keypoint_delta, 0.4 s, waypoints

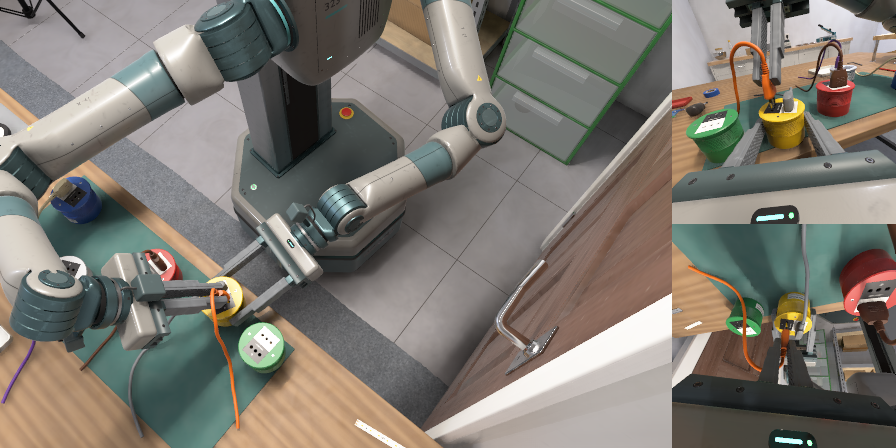R -195 825 267, 61 74 29, -42 -1 91, 13. L -193 905 284, -78 24 -57, -59 0 81, 69. Camera 1719, 0 90 43, 100 0 0

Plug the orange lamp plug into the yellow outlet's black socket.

R500528500494499511504500489 L500500500506501492494500508
